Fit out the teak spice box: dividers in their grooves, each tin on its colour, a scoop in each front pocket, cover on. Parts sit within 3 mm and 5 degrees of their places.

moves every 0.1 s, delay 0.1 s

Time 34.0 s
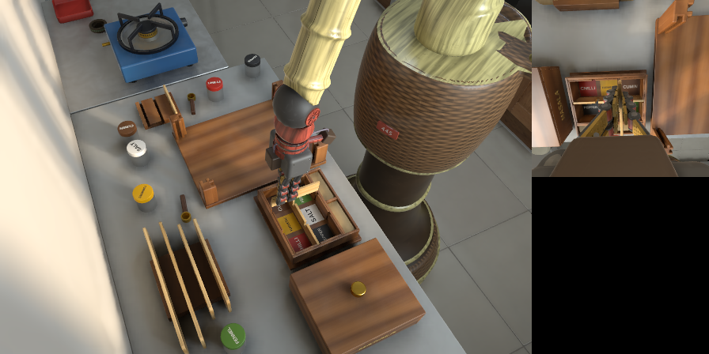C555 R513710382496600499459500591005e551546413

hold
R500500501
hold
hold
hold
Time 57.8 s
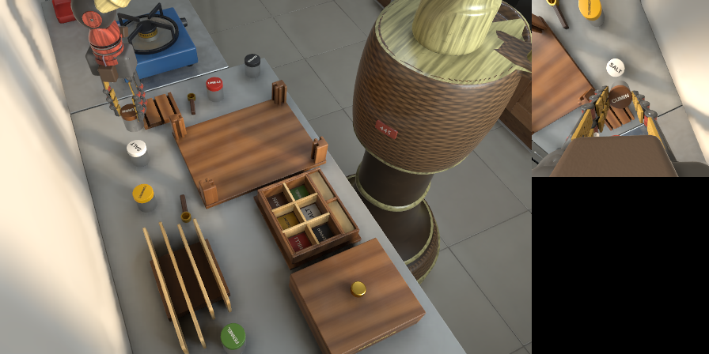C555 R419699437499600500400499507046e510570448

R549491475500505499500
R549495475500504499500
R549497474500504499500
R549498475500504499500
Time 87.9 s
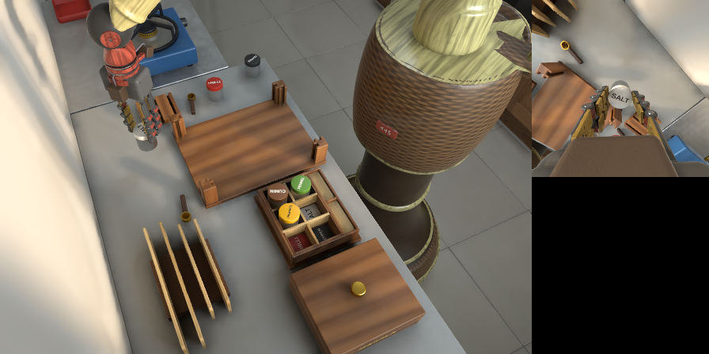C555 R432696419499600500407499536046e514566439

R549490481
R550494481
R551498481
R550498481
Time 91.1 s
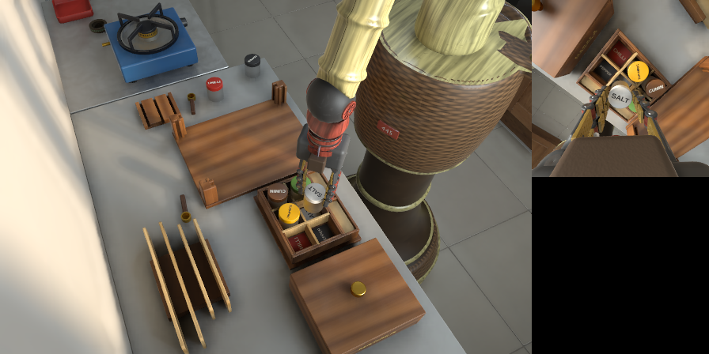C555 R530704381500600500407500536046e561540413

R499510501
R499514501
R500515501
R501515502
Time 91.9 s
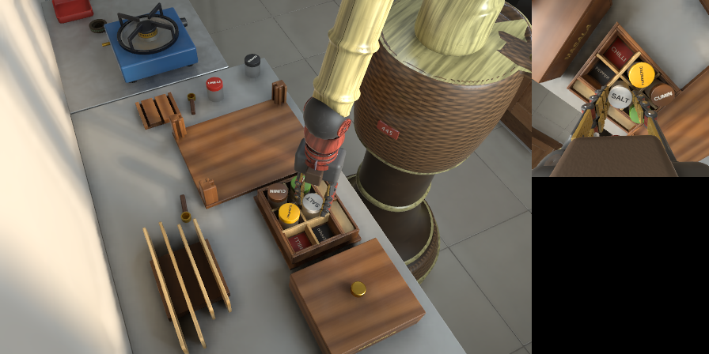C555 R529714380500600500407500536046e556547408

R501502501500500500510
R500500501500500500509
hold
hold
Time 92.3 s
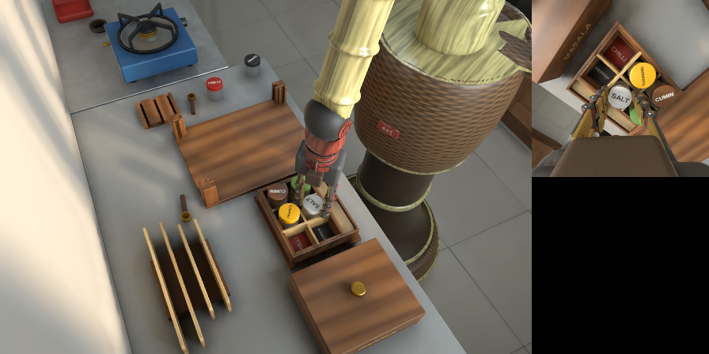C555 R529715380500600500407500536046e556548408

hold
R500499502
hold
hold
hold
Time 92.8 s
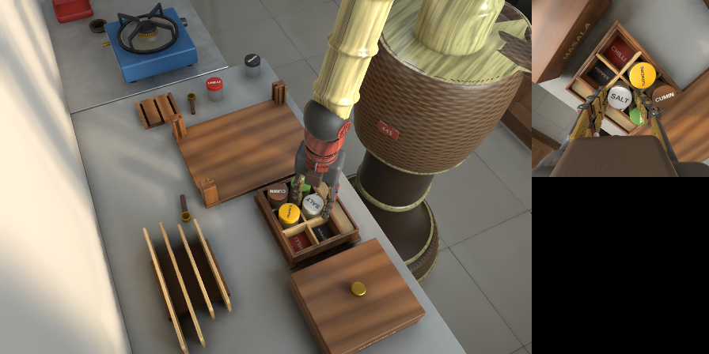C555 R529716381500600500407500536055e555549408

hold
hold
hold
R501498501
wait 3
R500490502
R499481504
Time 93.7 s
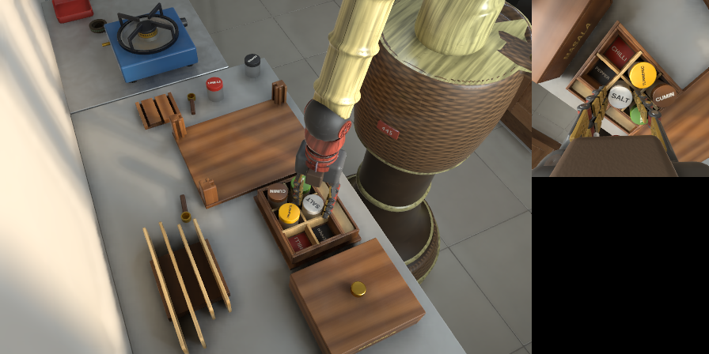C555 R530715381500600500407500536055e556548408

R492475514
R484474527500500500513
R477481538
R473490544
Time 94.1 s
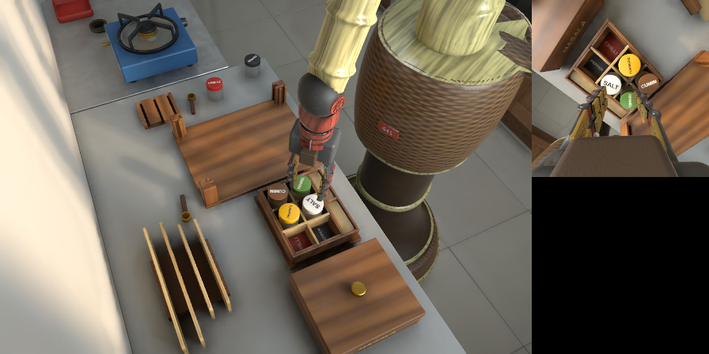C555 R525705388500600500407500536055e557541415

R472496546
R471497546
R472498547
R472498547
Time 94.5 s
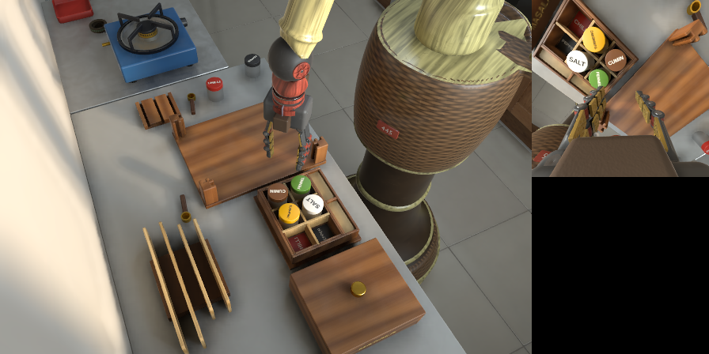C555 R512704408501600499407501536066e551539428

R472499546
R471499546
R472499546
R472499546
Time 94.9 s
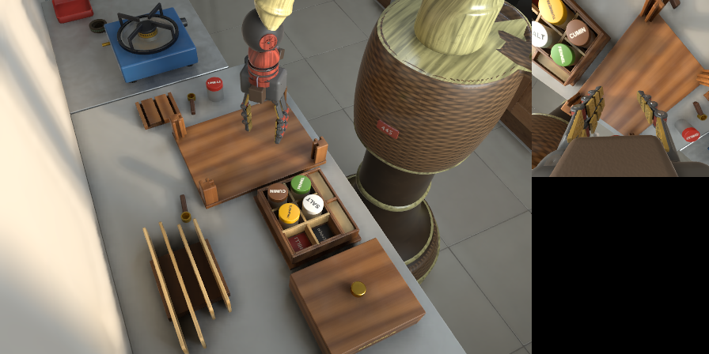C555 R500704428501600499407501536068e544540440

R472499546
R472499546
R473499546
R472499546
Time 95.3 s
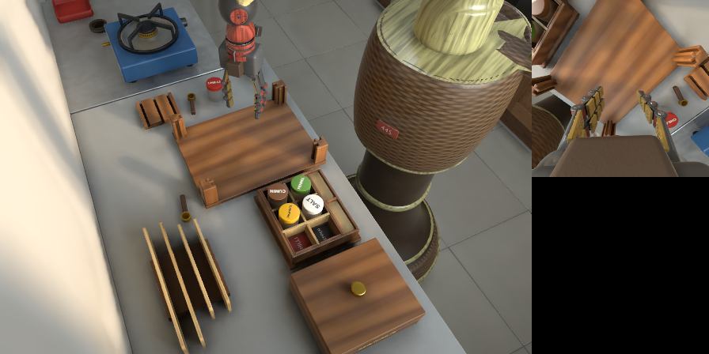C555 R487704448501600499407501536068e538542452

R473499546
R473500545
R473501544
R474503543
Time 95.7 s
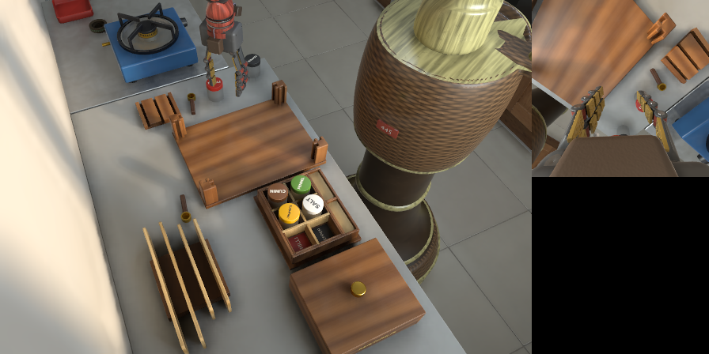C555 R475704468501600499407501536068e532546464

R478506537
R483508528
R491510515
R498510504
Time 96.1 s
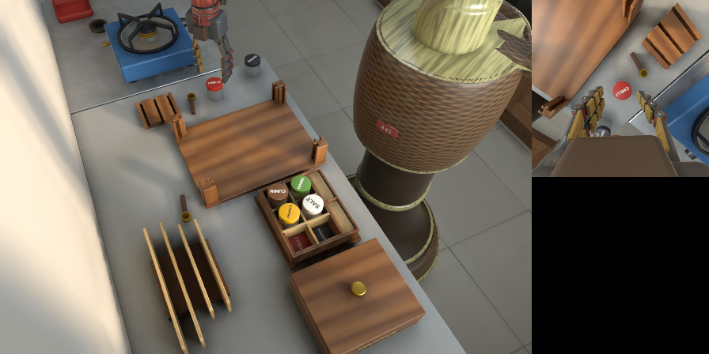C555 R466708483501600499407501536068e527552473

R502505499
R502501499501500501500
hold
hold
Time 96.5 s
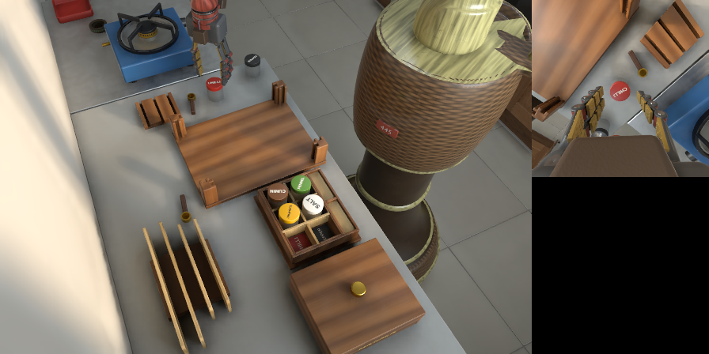C555 R466710483500600500407500536068e525554474

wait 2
R502498499
hold
R502498499
hold
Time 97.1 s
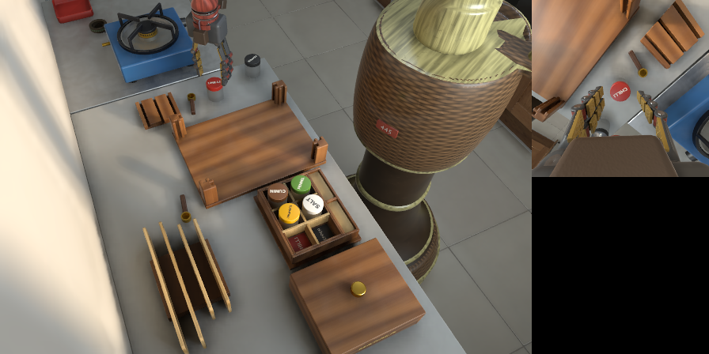C555 R466710483500600500407500536068e525554473

R502498500
hold
R502501500
R501505501
R501510501
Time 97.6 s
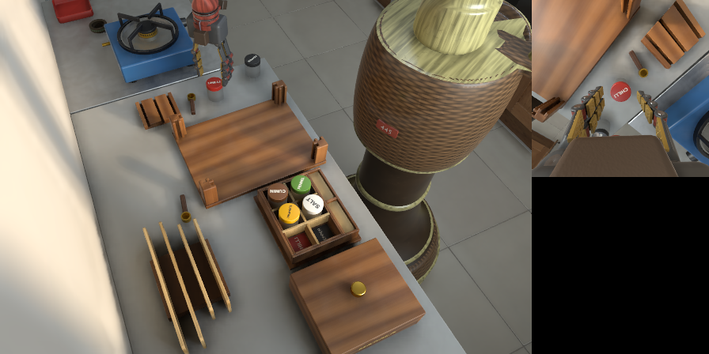C555 R466710483500600500407500536068e525555473

R501515500
R501515500500500501470
R501510500
R501504500
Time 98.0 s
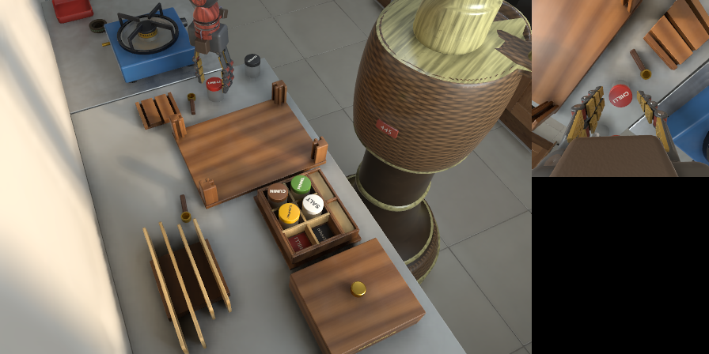C555 R466718483500600500407500536068e522559474

R501500500500500500500
hold
hold
hold
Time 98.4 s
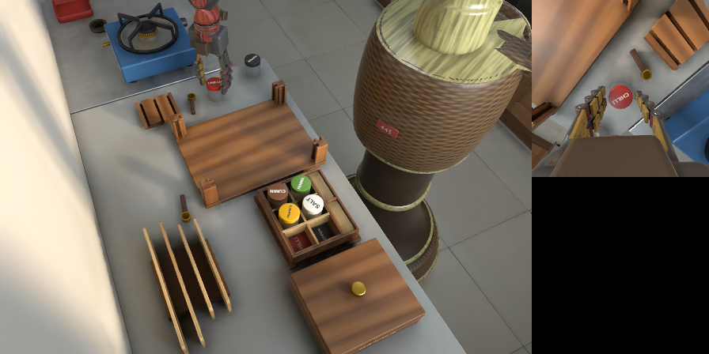C555 R466719483500600500407500536056e522560474

hold
hold
R501490500
R502479499
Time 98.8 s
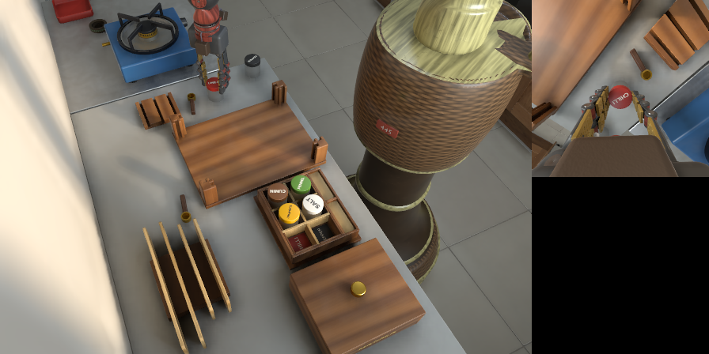C555 R466718483500600500407500536046e522560474

R503464496500500500490
R507456490
R512458478
R517467466
